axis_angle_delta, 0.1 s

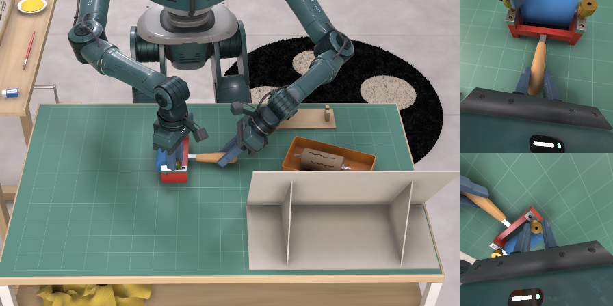R 592 -77 69, 0 0 -100, 84 -54 0, 23. L 541 44 19, 6 -69 -72, -98 10 -18, 25. Base. Camera 1904 -114 1344, -72 9 -69, 11 99 2

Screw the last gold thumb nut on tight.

right position: 0.0 0.0 0.0; rotation: 0.18 -0.89 -0.41 0.5; gripper: 0.0
left position: 0.0 0.0 0.0; rotation: -0.81 -0.58 0.12 0.1; gripper: 0.0
base: 0.0 0.0 0.0
